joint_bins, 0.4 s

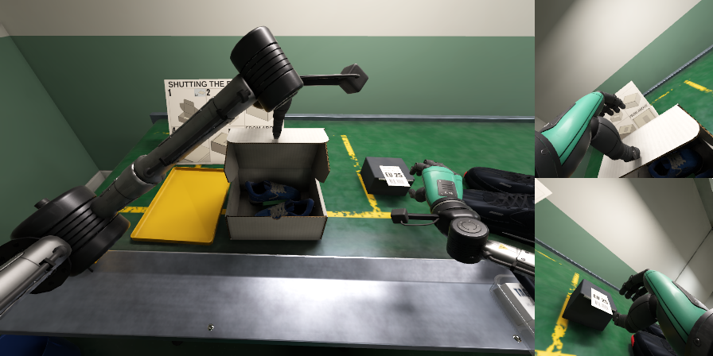R joints 34 76 -56 114 -32 -51 110, 573 -367 123, 71 -17 -68, 66 -15 73, 35, tips 15 22 124, 21 72 125, 4 72 125, -13 73 122, -28 74 109. L joints 70 15 -51 110 9 -98 54, 563 -1 315, 44 1 -90, -90 0 -44, 79, tips 15 1 124, 21 -94 126, 4 -94 125, -13 -95 122, -28 -95 106. Torso joints 254. Base. Head 2 35. Camera 138 3 514, 75 3 -66, 3 -100 0

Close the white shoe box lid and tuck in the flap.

128 128 128 128 128 128 128 94 128 128 128 128 128 128 128 128 128 128 128 128 128 128 128 123 127 124 124 124 131 132 204 128 126 128 128 130 128 128 130 128 128 130 128 129 129 129 128 128 128 128 128 128
